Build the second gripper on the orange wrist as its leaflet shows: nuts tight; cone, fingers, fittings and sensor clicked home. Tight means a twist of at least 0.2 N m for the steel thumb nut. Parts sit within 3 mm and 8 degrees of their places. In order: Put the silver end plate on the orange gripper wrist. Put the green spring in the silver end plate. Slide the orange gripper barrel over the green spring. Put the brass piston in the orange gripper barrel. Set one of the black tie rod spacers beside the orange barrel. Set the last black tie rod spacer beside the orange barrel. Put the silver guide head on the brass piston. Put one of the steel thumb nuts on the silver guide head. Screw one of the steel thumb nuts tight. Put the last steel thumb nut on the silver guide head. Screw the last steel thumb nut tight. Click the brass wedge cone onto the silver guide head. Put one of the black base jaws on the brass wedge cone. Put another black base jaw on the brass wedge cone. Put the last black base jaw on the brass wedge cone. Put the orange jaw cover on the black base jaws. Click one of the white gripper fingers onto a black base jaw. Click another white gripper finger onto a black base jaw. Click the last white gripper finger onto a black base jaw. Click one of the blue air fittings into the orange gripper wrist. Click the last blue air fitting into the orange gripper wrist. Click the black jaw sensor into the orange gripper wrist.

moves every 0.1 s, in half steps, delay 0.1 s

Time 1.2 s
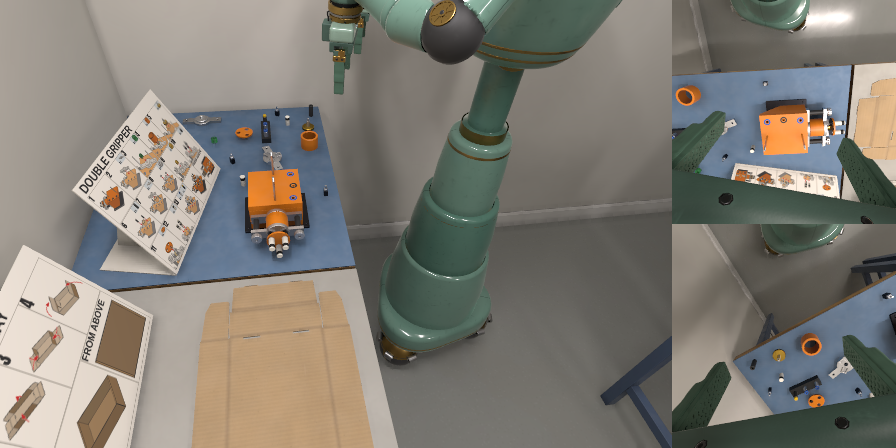C546 R526626554500600500486500401110e597582553 L511611470500600500487500401110e550560409

hold
L507508492
L515522481
L527540467
L535552455500500500489
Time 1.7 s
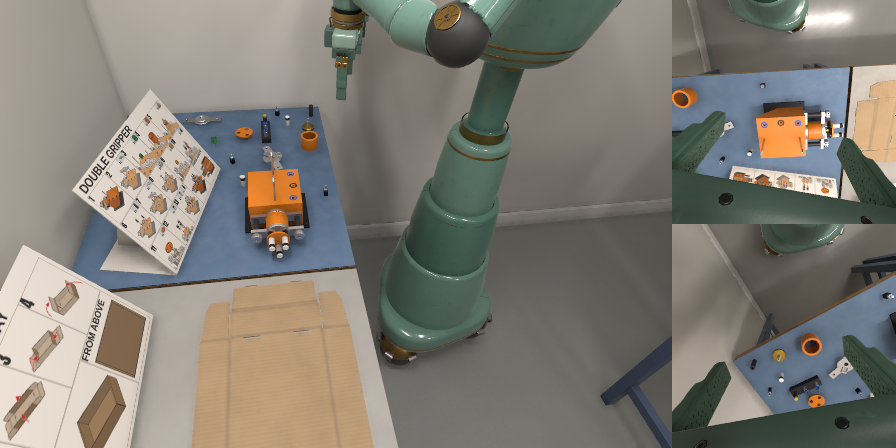C546 R526626554500600500486500401110e597582553 L513614467500600500487500401110e552561407

L543564446
L549576435500500500482
L554582429
L555584427500502500479
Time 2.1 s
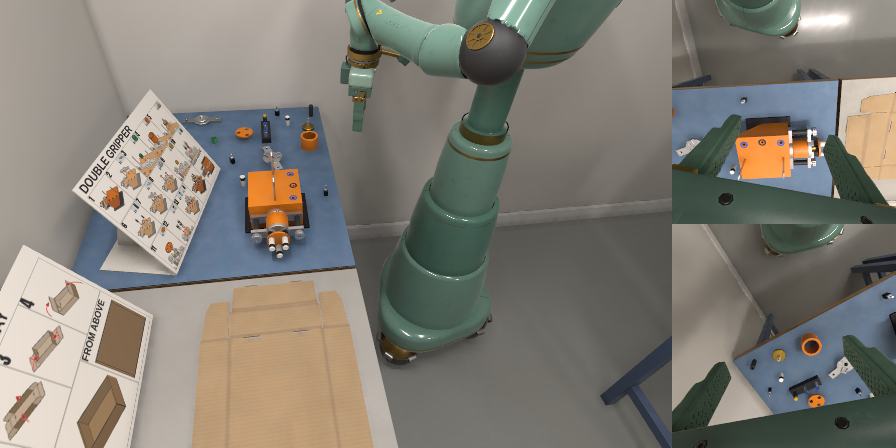C546 R526626553500600500486500401110e597582553 L523630455500600500488500401081e563563398

L557588428
L559588432502500501477
L565588439
L571590448499500502493
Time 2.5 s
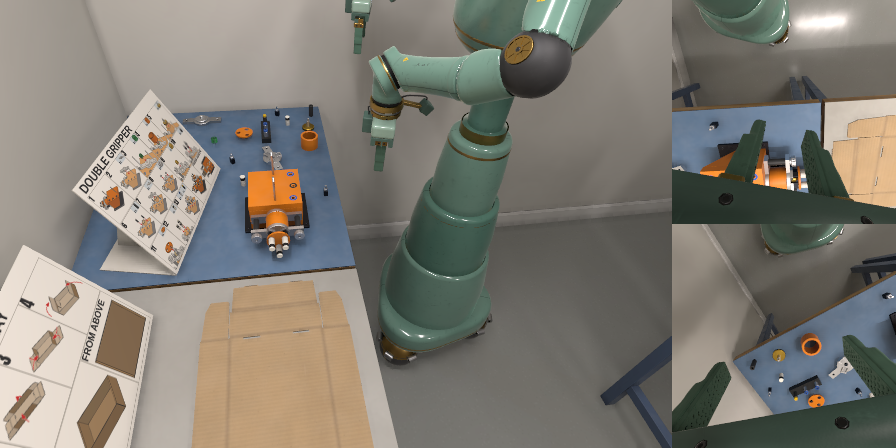C546 R526626553500600500486500401110e597582553 L535649439500600500487500401037e576563390

L577590462
L583590477
L587588486500502500500
L587588490
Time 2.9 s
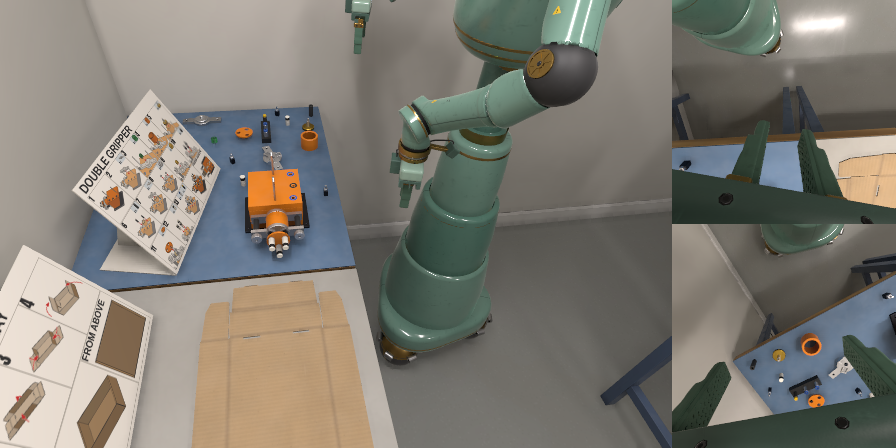C546 R526626553500600500486500401110e597582553 L552669432500600500487500401030e586566390

L584584491
L577578492
L569568494
L560560494
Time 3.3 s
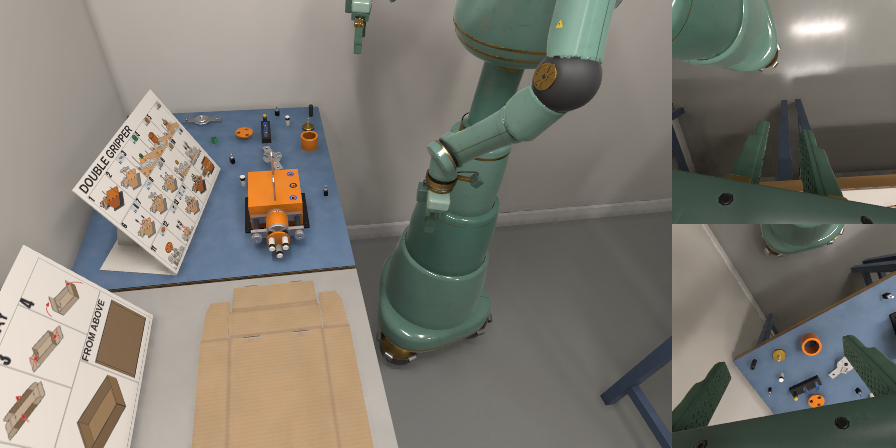C546 R526626553500600500486500401110e597582553 L570688430500600500487500401030e594572397

L550550495
L541540495
L531532497
L524526497
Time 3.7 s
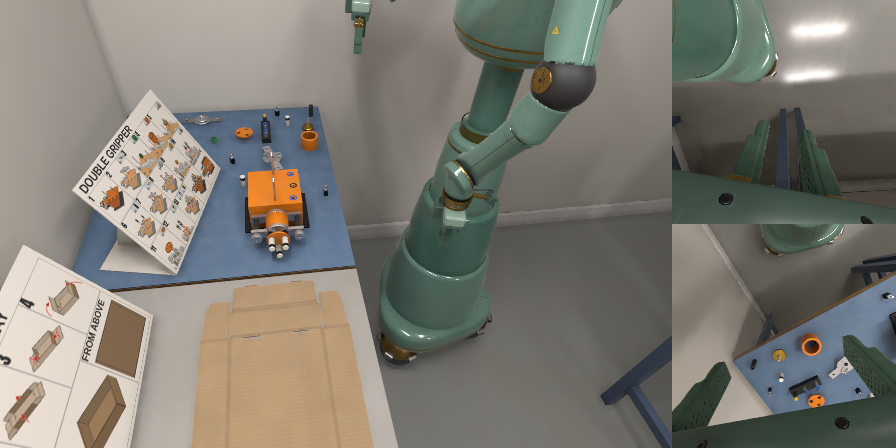C546 R526626553500600500486500401110e597582553 L580699429500600500487500401030e598577406

L514514499
L504504500
L502500501
hold
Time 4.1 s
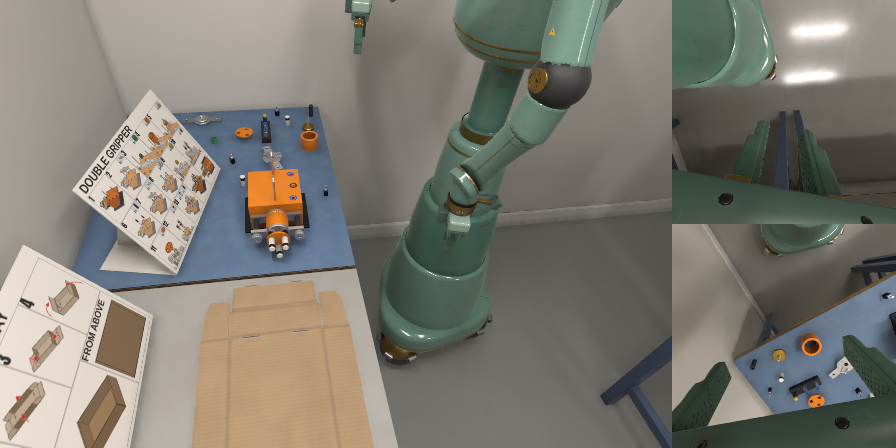C546 R526626553500600500486500401110e597582553 L583701428500600499487499401030e598578410

hold
Re501500507
Re501500519
hold
hold
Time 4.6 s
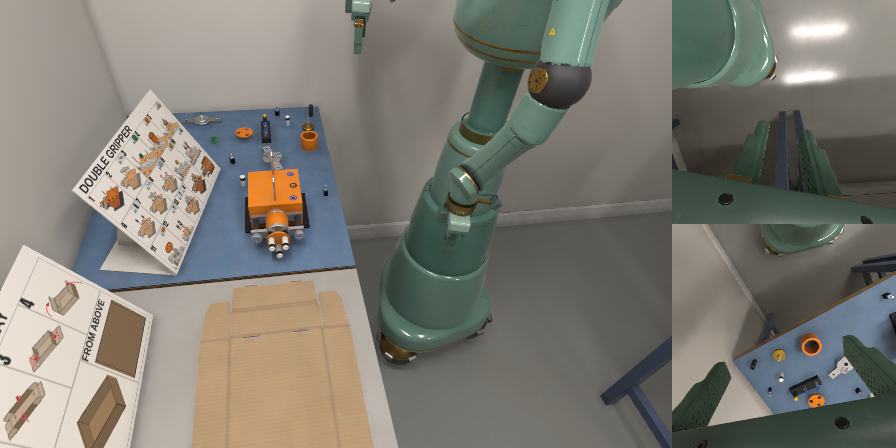C546 R526626553500600500486500401110e597582555 L583701428500600499487499401030e598578410

hold
hold
L500500500 B501500503
B504499511
B508497523
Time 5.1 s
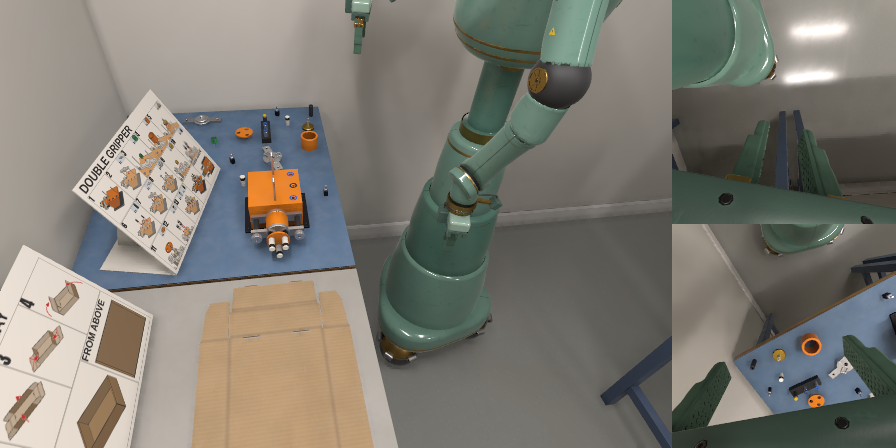C546 R526626553500600500487500401110e597582555 L583701428500600499487499401030e598578410

B512496534
B516495544
B519494554
B522493562
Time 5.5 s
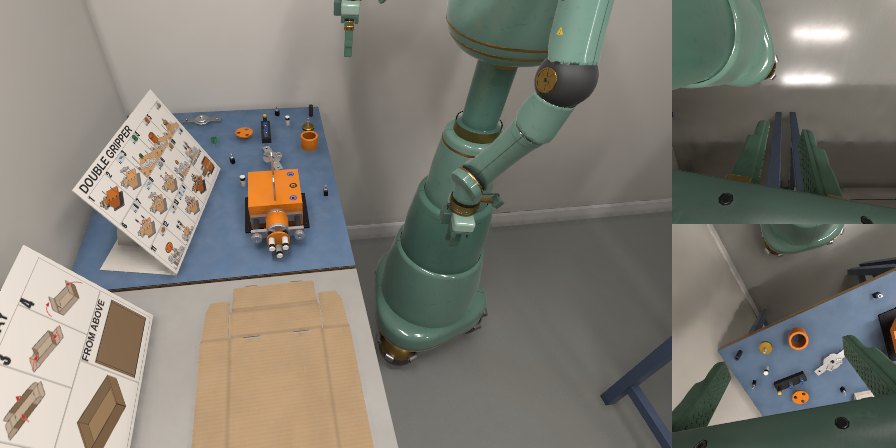C546 R516626547500600500496500400110e587582556 L585701428500600499497499400030e602578411

B524492569
B526492573
B528492576
B528492578
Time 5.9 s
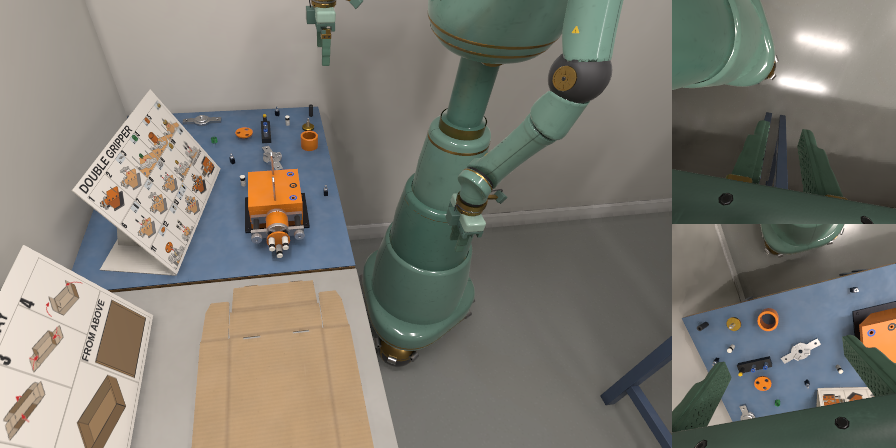C546 R498626531500600500517500401110e565581554 L589701429500600499517499401030e610578415

B528492579
B527492576
B526492573
R502498501 B524492568
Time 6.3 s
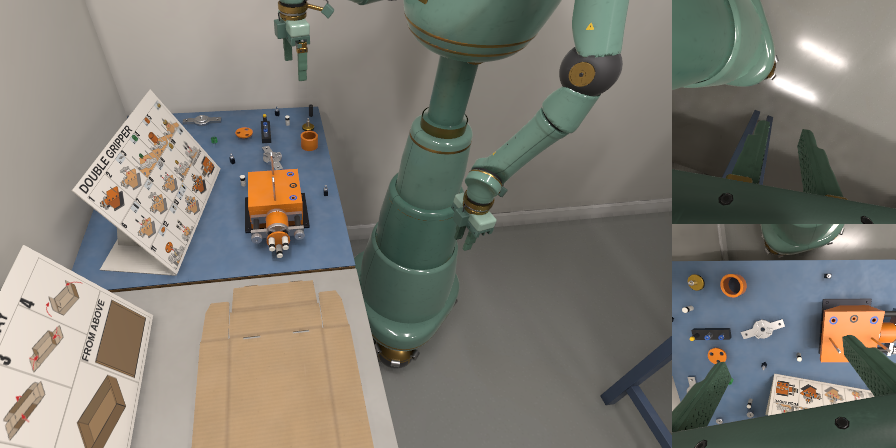C546 R481626508500600500539500408110e542581546 L594701430500600500540499408030e617578422

B521493560
B519494552
B516495542
B511496532
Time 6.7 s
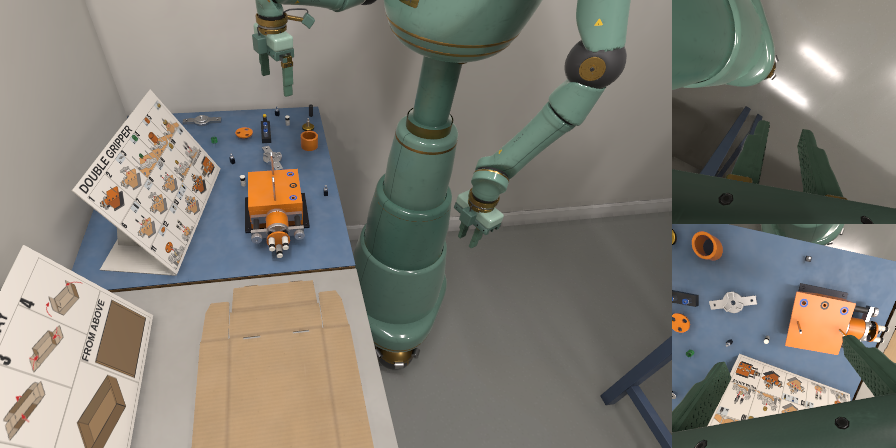C546 R472626488500600500555500417110e524581536 L597701432500600500556499417030e621578428

B507498520
B503499509
hold
hold
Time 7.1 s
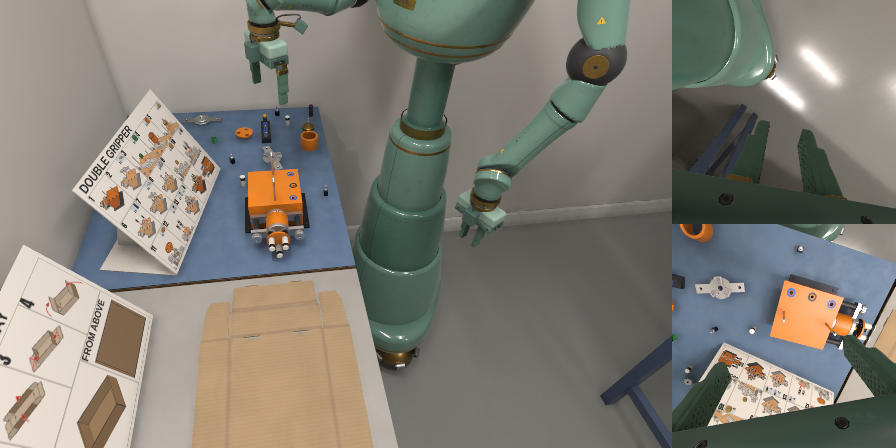C546 R470626480500600500561500421110e519581532 L598701432501600500561499421030e623578430

hold
hold
R488506514
R474512531499502502500
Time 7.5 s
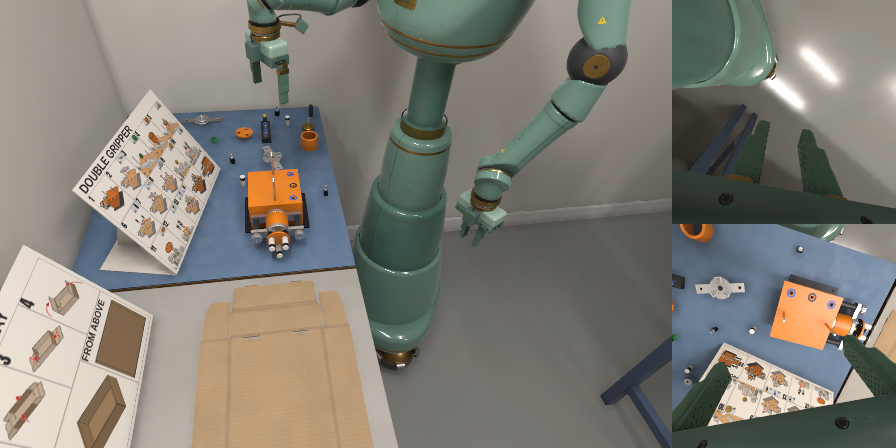C546 R470626480500600500561500421110e519582532 L599701432500600500561499421030e623578430

R461520547499504502500
R450526559499506502492
R439530571496510503500
R431534581495512504481
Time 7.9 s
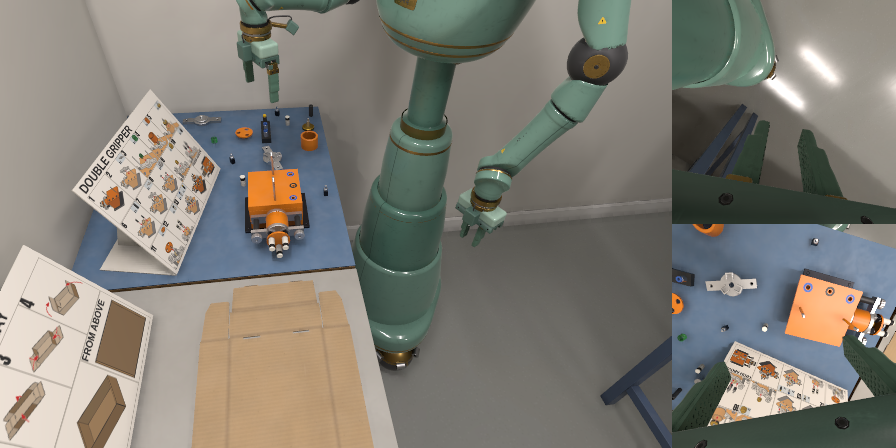C546 R462631489499600500559500419108e515582539 L599701432500600500561499421030e623578430

R427538585497512505500
R425538589497512505485
R426536587497512505500
R426538587497512505500
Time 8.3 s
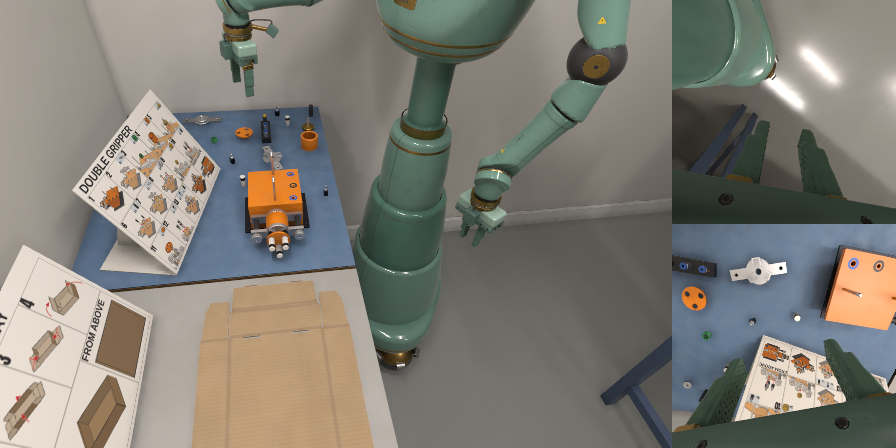C546 R447639508496600498551500414074e507580551 L599701432500600500561499421030e623578430

R432534579497512505500
R438530573497510505500
R445526564500508504500
R452524556500506504500
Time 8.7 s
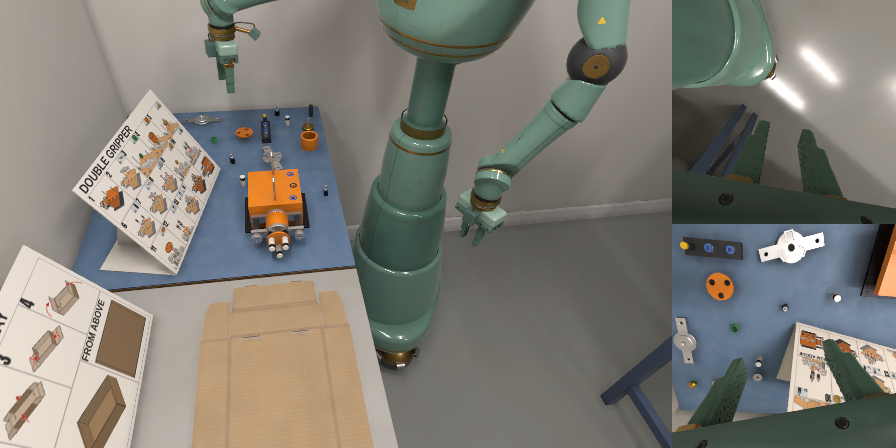C546 R432647525493600496544499410074e499576558 L599701432500600500561499421030e623578430

R459518546498506504500
R468516537
R478512529501502503500
R484508521
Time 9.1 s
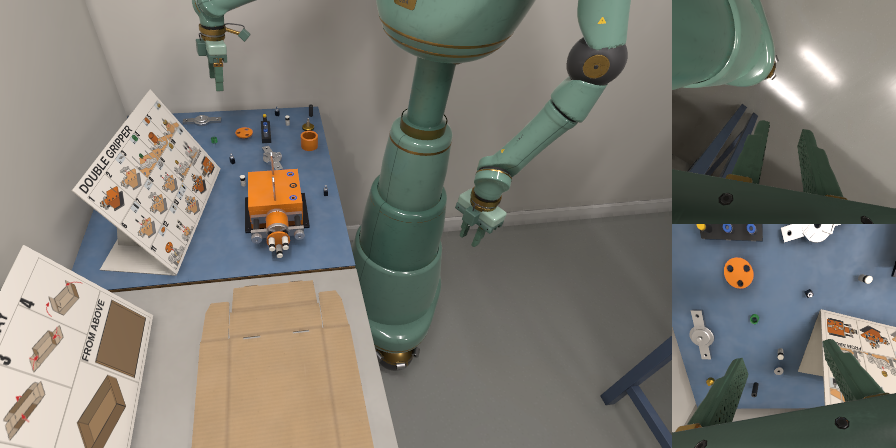C546 R422651536491600495540499408074e492572560 L599701432500600500561499421030e623578430

R492504511
hold
hold
hold
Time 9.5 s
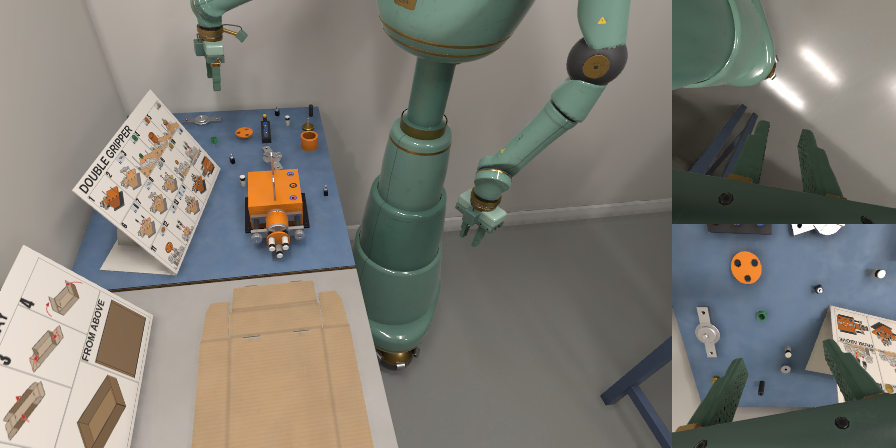C546 R420653539490599496540500408074e490571560 L599701432500600500561499421030e623578430

hold
R500498500
L500500500
L500504500
Re500506504 L500506500e503508504
L500508500e509512505
